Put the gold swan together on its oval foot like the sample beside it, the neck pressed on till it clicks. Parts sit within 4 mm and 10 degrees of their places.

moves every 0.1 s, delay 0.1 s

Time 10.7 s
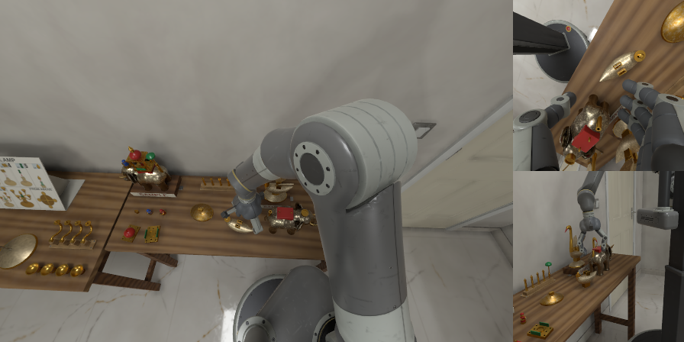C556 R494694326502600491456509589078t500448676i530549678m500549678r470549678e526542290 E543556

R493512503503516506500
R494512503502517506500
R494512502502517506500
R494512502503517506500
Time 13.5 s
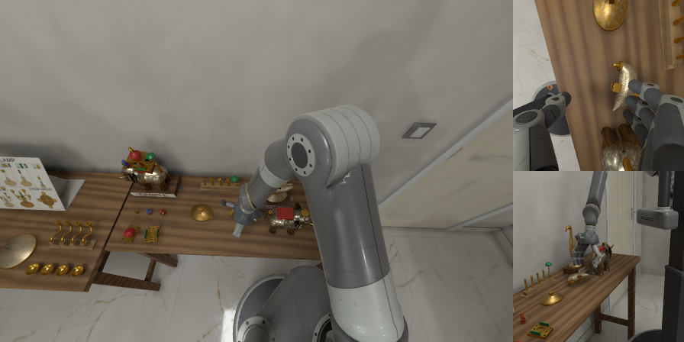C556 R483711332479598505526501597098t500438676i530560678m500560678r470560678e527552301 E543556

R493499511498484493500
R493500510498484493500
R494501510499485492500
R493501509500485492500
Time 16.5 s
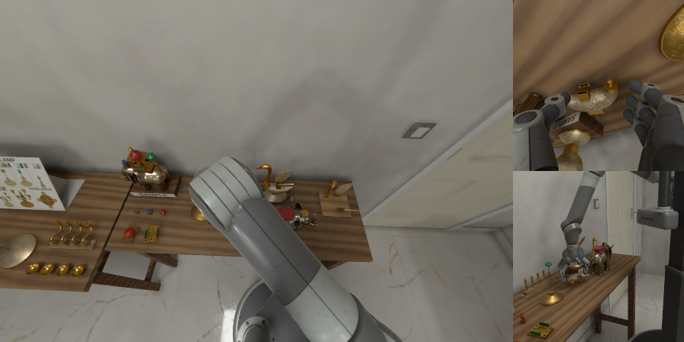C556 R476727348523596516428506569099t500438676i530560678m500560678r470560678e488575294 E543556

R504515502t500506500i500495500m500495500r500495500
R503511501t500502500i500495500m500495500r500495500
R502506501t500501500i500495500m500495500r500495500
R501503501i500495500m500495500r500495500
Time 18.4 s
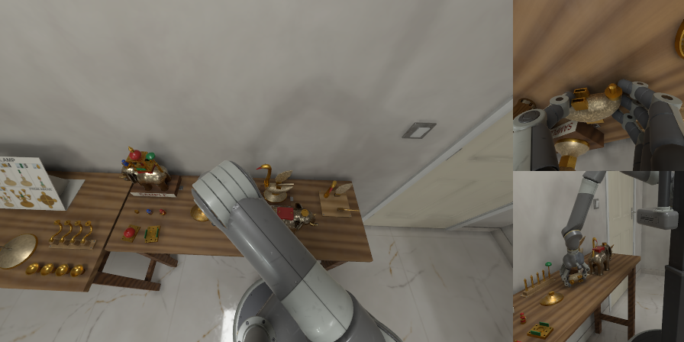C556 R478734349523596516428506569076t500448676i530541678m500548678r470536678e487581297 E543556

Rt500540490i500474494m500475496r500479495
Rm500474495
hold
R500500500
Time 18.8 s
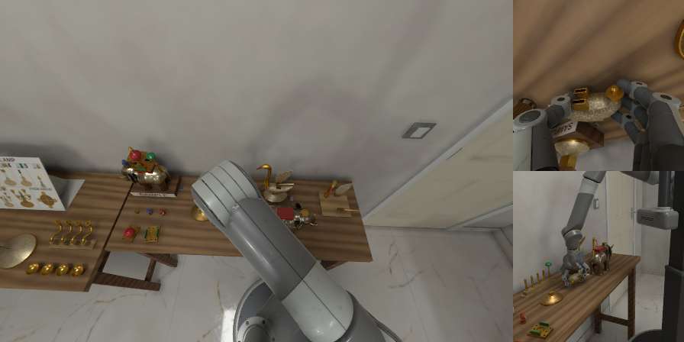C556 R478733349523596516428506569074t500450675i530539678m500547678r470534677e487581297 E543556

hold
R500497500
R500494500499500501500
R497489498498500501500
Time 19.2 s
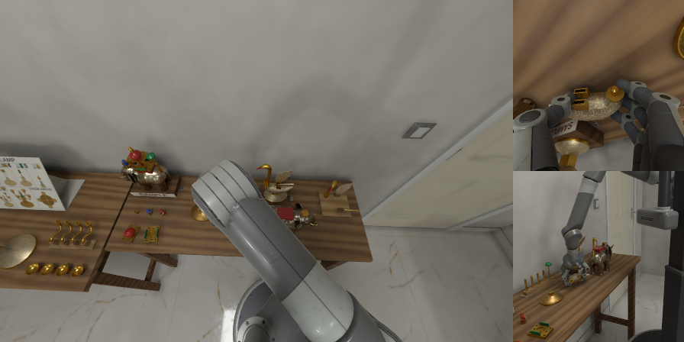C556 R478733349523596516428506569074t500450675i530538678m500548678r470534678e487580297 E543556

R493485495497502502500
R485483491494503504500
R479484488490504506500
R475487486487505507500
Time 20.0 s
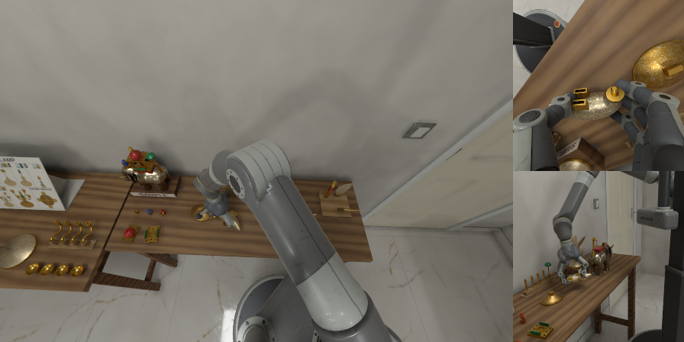C556 R460723339505599487435513575074t500450675i530538678m500548678r470534678e502576306 E543556

R472491490485506511500
R473492491486506512500
R473493491486506512500
R473493492486505512500
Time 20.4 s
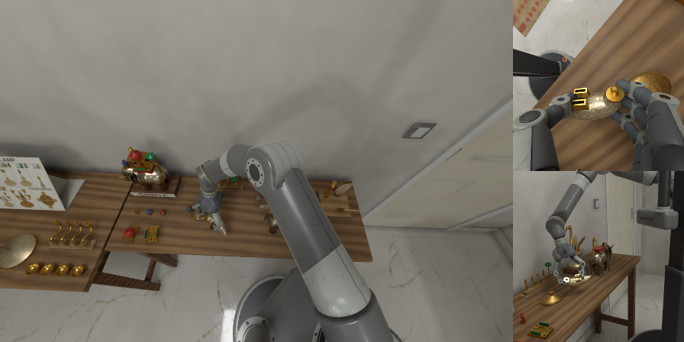C556 R447719334486593466439519577074t500450675i530538678m500548678r470534678e511583314 E543556

R473494493487505513500
R473496493487506513500
R473497492487506513500
R473499492487505514500
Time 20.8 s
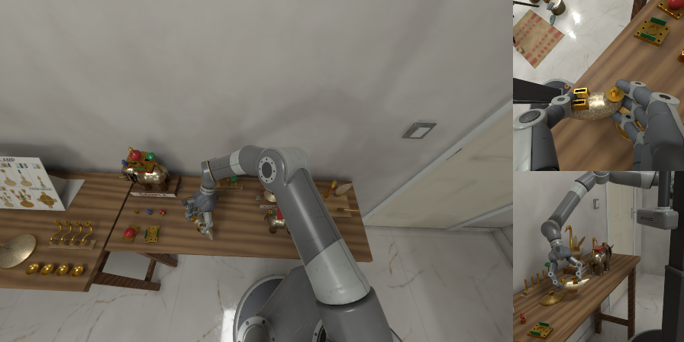C556 R434717331466580451441523577074t500450675i530538678m500548678r470534678e517594321 E543556

R473500492488505514500
R472502492488505514500
R472503491488505514500
R474505491489504513500
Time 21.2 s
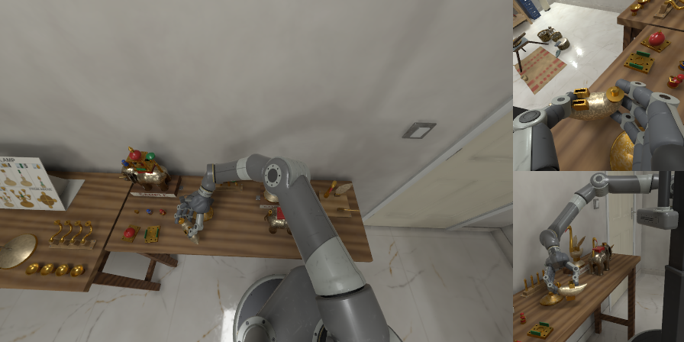C556 R421717327448561441441524577074t500450675i530538678m500548678r470534678e521610325 E543556

R478504493491504511500
R485503494494503508500
R490502496496502505500
hold
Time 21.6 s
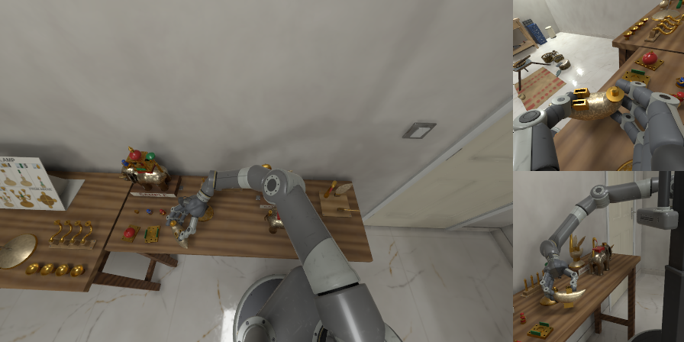C556 R413718324437546437441525577074t500450675i530538678m500548678r470534678e521625324 E543556

hold
hold
hold
R500499499
R500499499499500500500
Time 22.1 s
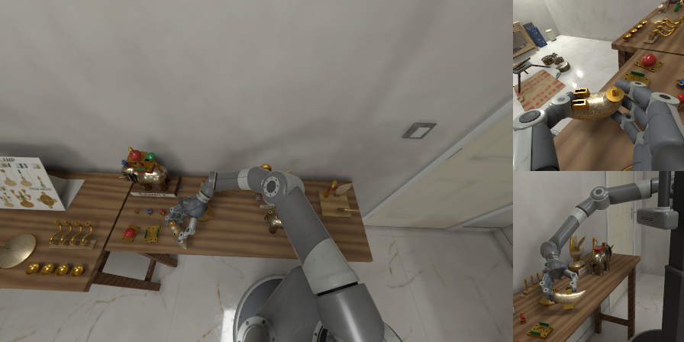C556 R412719324436544437441525577074t500450675i530538678m500548678r470534678e521627324 E543556

hold
hold
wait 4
R500498499
hold
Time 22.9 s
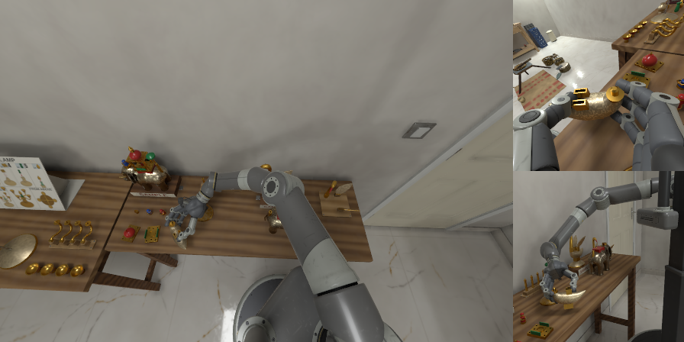C556 R412719324436544437441525577074t500450675i530538678m500548678r470534678e521628324 E543556

hold
hold
R501503500501500499500
R501508501502499497500
R500511501503499496500
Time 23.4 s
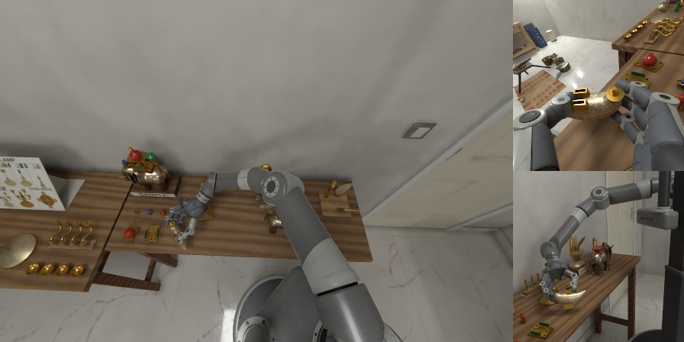C556 R412719324437545437441525577074t500450675i530538678m500548678r470534678e521628324 E543556

R499513500504499496500
R500510500503499497500
R501506500
R501503500
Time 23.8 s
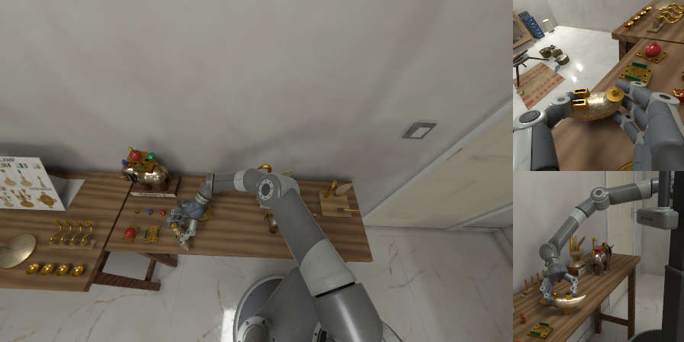C556 R412725324440551438441525577074t500450675i530538678m500548678r470534678e517628323 E543556

R501502500
hold
hold
hold
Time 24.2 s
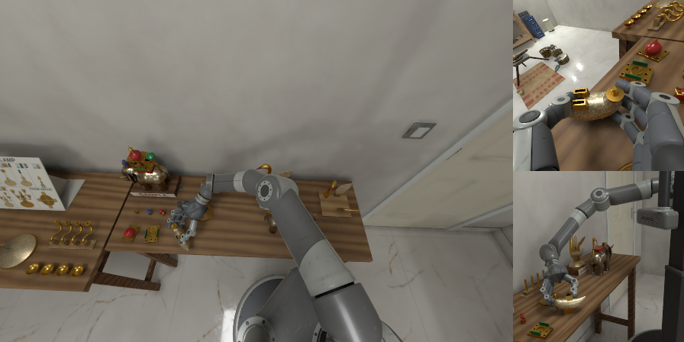C556 R412725324440551438441525577074t500450675i530537678m500547678r470533678e517629323 E543556

R500499500 B500500500
hold
hold
hold
R501500500t500535492i500480495m500476496r500484496
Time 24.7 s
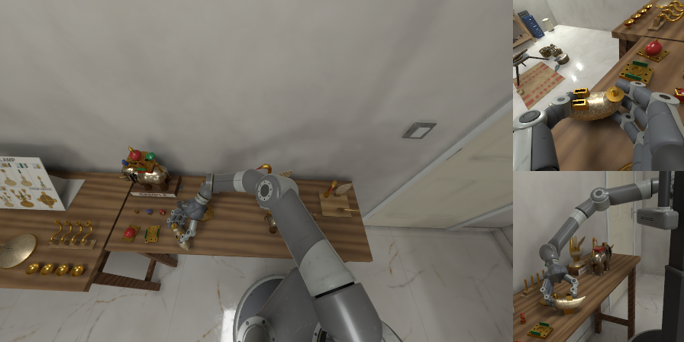C556 R412725324441551438441525577074t500450675i530537678m500547678r470533678e517629323 E543556

R501501500t500516498i500491498m500489499r500493498
R501502500t500499500i500501500m500501500r500501500
Rt500498500i500502500m500502500r500502500
Rt500498500i500503500m500503500r500503500
Rt500497500i500503500m500504500r500504500
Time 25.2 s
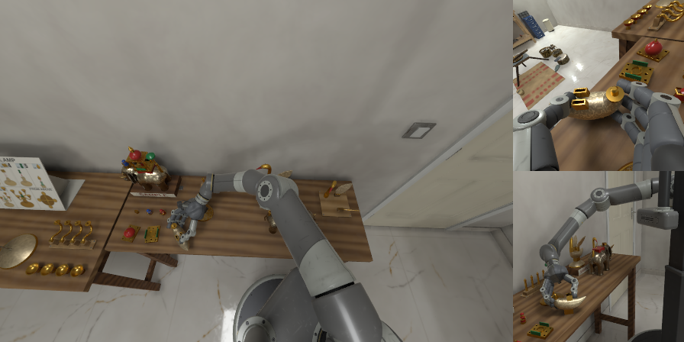C556 R412726324440551438441525577079t500448675i530540678m500550678r470535678e517629323 E543556

Rt500491500i500515500m500509500r500516500
Rt500487500i500521499m500511500r500521500
Rt500486500i500516499m500508500
Rt500491500i500507499m500501500r500510500
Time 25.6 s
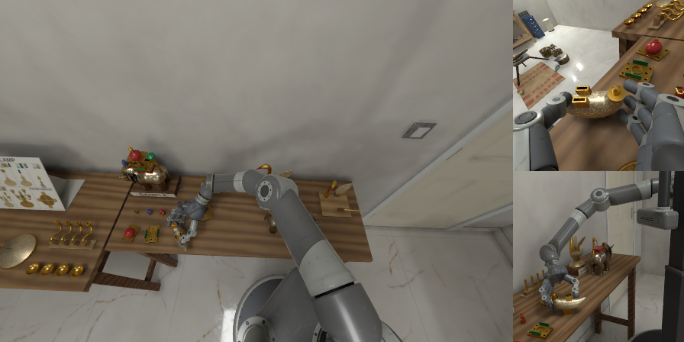C556 R412726324441551438441525577096t500439675i530555678m500559678r470551678e516629322 E543556

Rt500500501
Rt500506500i500499500
hold
Rt500505500i500499501m500499500
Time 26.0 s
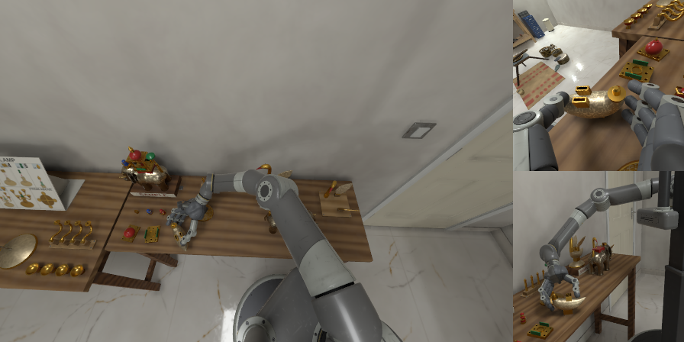C556 R412726324441551438441525577098t500437676i530558677m500558678r470557678e517629323 E543556

hold
hold
R500500500
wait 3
R500498500t500496500i500504500m500504500r500505500
R501497501t500495500
R503494503
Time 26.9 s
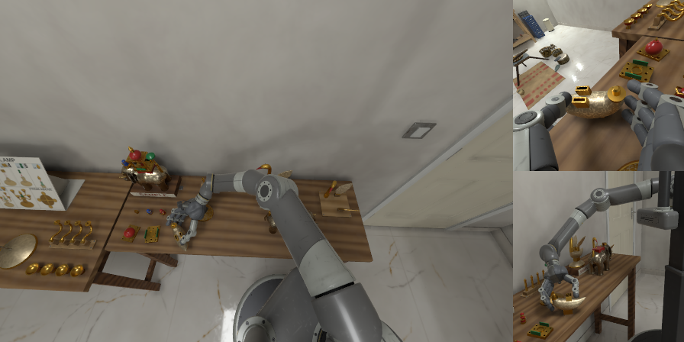C556 R412726324441551438441525577095t500440676i530558678m500558678r470558678e517629322 E543556

R505490505t500498500
R507487507501500499500
R508486508503499499500t500501500i500499500m500499500r500499500
R508486508505499498500t500501500
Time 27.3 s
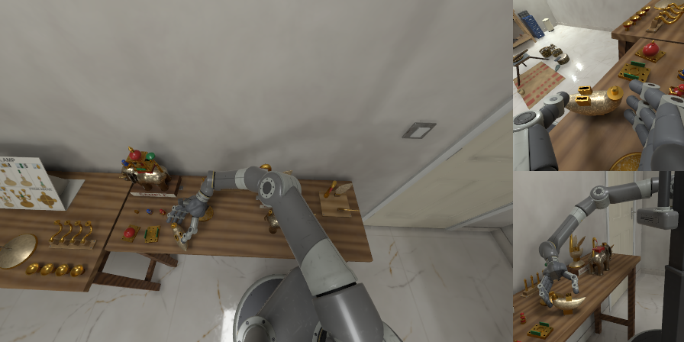C556 R414722326441552439442525577102t500436676i530561678m500562678r470562678e518625324 E543556

R506487505508500496500
R503490501511501494500
R500492498513502492500t500504500i500497500m500496500r500496500
R498493496513505492500t500512500i500489500m500489500r500488500
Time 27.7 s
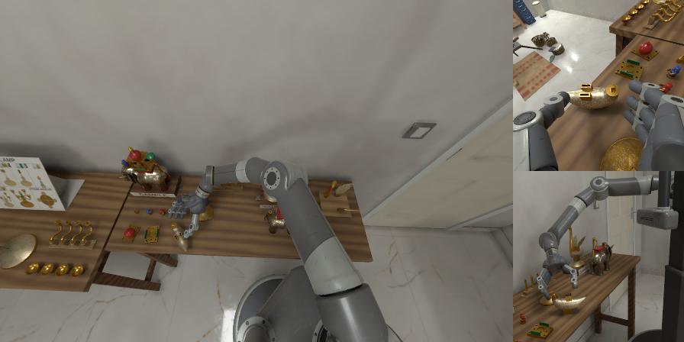C556 R416717329444562446443519580101t500437676i530561678m500561678r470561678e520612325 E543556

R499493495513508492500t500509500i500496500m500495500r500495500
R500493494511511493500t500501500
R499494494509513494500t500504500i500496500m500496500r500496500
R499495493507515495500t500508500i500492500m500492500r500492500
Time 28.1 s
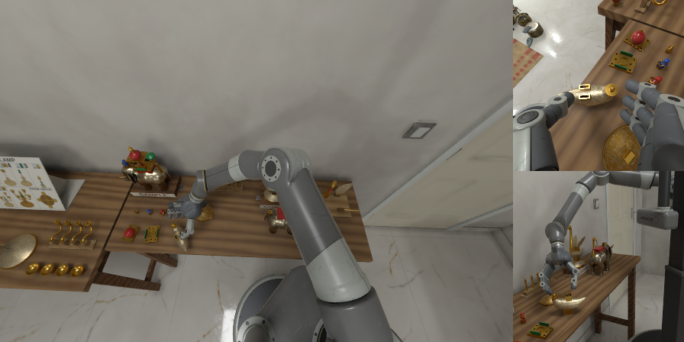C556 R416714328447577465455509589086t500445676i530555678m500554678r470554678e518594321 E543556

R500496494505516496500t500499500i500497500m500497500r500497500
R500496493504516496500t500504500i500498500m500497500r500497500
R500497493503517496500t500501500m500501500r500501500
R500498492503517497500t500502500
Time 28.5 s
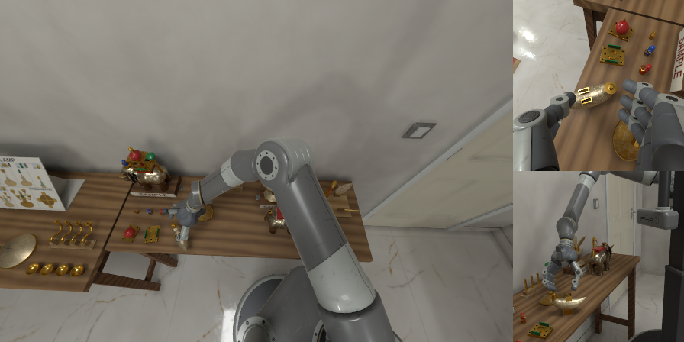C556 R415712325446583485478504598079t500447676i530550678m500549678r470549678e514581315 E543556

R501498492502517497500
R501498492501517497500
R501498492501518498500
R501499491501518499500
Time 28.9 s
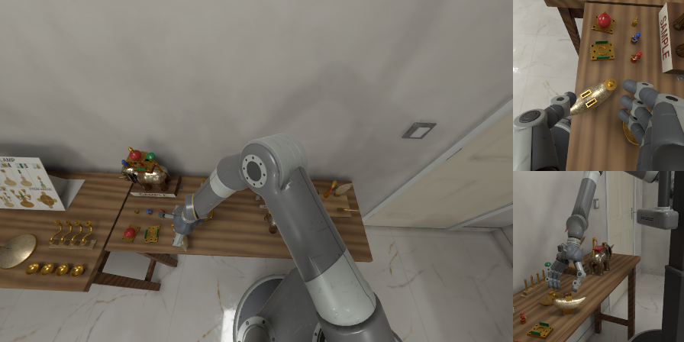C556 R416712322448586501505502600078t500448676i530550678m500550678r470550678e508572308 E543556

R501500492501517499500
R501500491501517499500
R501500491501518499500
R502500491500518499500
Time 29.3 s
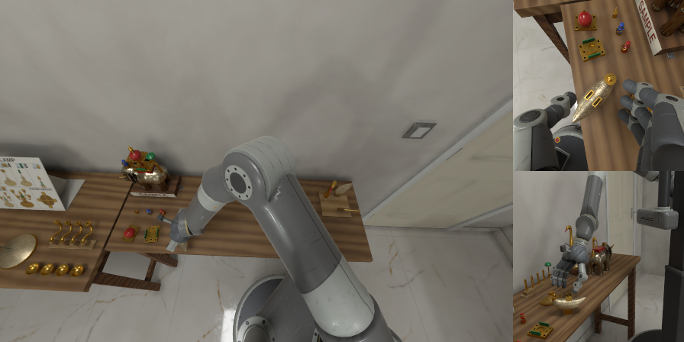C556 R416712319452586516533501595078t500448676i530550678m500550678r470550678e501568301 E543556

R502500491500517499500
R502501491500517499500
R501502490500517500500
R501501490501518500500
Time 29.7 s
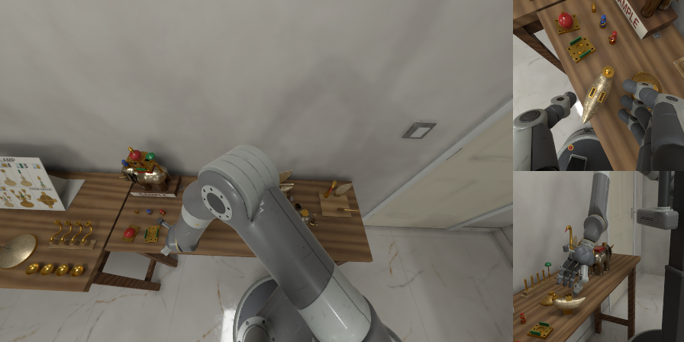C556 R417712315459587528557500582078t500449676i530550678m500550678r470550678e493565292 E543556

R502501491501518499500
R502501491500515499500
R501501492500513500500
R501501496501509500500
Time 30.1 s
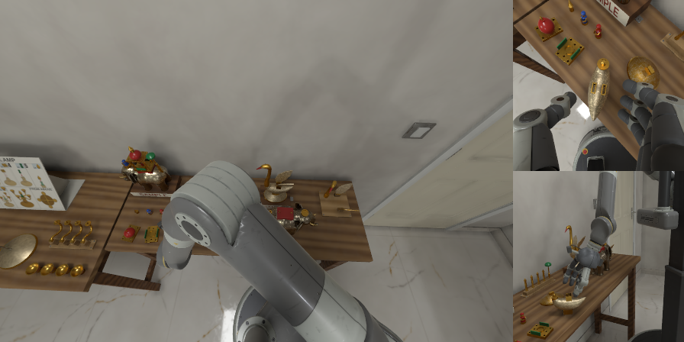C556 R419712312468587538577500564078t500449676i530550678m500550678r470550678e486565284 E543556

R501501497501506500500
R500500498500503500500
hold
hold
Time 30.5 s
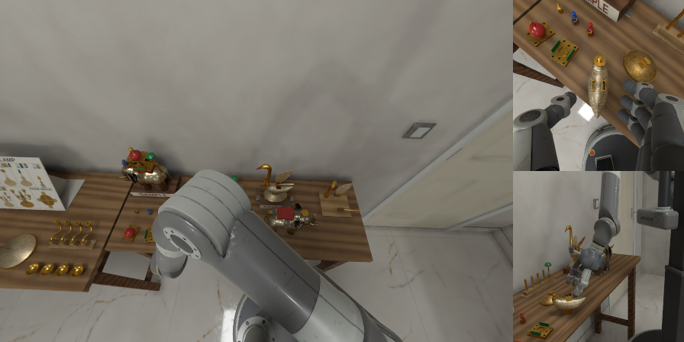C556 R419713310472586542583500556078t500449676i530550678m500550678r470550678e484565281 E543556

hold
hold
R499504502
R498508504t500504500i500496500m500496500r500496500
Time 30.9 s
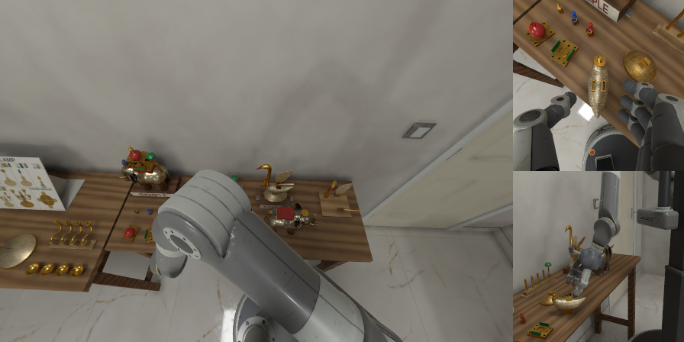C556 R418713310472586542583500556078t500449676i530550678m500550678r470550678e484565281 E543556

R496514507t500505500i500495500m500495500r500495500
R493519509m500495500r500495500
R492523511t500505500i500495500m500495500r500495500
R492523511t500505500i500495500m500495500r500495500
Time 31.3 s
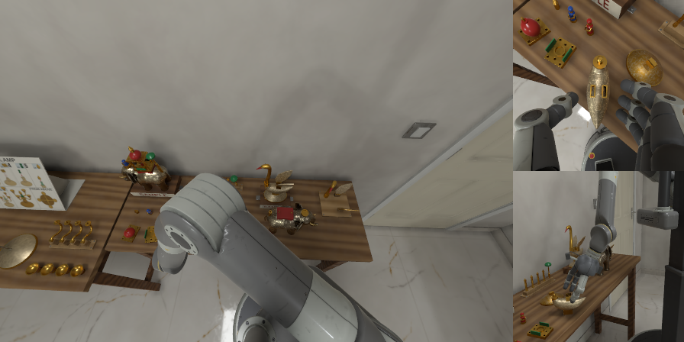C556 R416720314472587542583500556070t500452676i530546678m500545678r470545678e481571284 E543556

R494520510t500505500i500495500m500495500r500495500
R495516508t500505500i500495500m500495500r500495500
R497511506t500505500i500494500m500495500r500495500
R498507503t500505500i500494500m500495500r500495500
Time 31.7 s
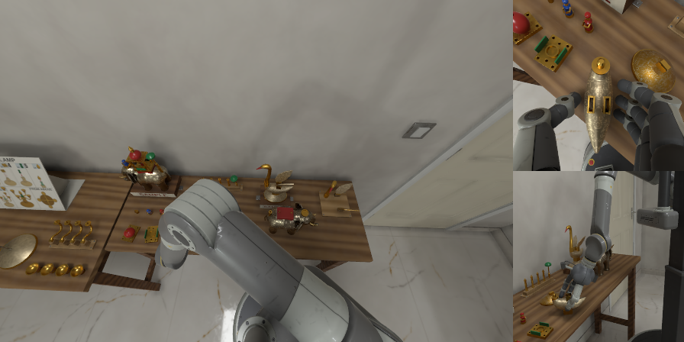C556 R413729318472587542583500556059t500457676i530540679m500540678r470540678e478580287 E543556

Rt500505500i500494500m500495500r500495500
Rt500505500i500494500m500495500r500495500
Rt500505500i500494500m500495500r500495500
R500500500t500505500i500494500m500500499r500495500
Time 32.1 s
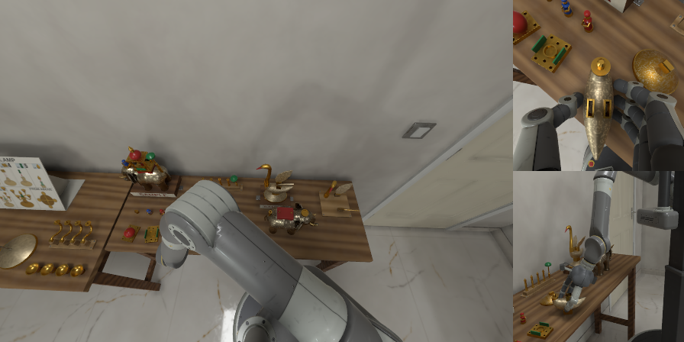C556 R413730318472586542583500556050t500463676i530533679m500536678r470534678e478582287 E543556

Rt500500499i500494500r500495500
Ri500499500r500495500
Rr500495500
Ri500500499m500501501r500495500
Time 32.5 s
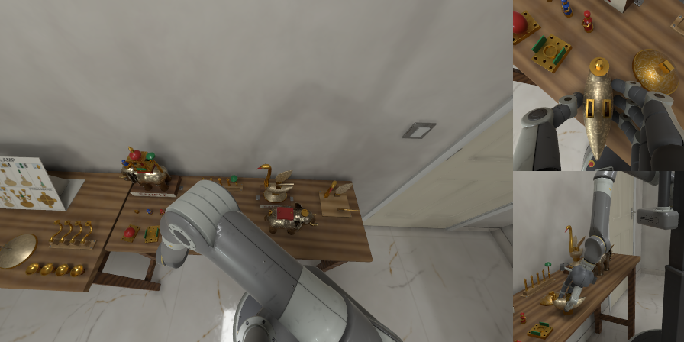C556 R413730319472586542583500556050t500462676i530530679m500536677r470529678e478582287 E543556

Rt500501500i500497499r500499500
Rt500515497i500490497m500493499r500494498
Rt500529491i500483496m500485497r500487496
Rt500539484i500479493m500480494r500481493
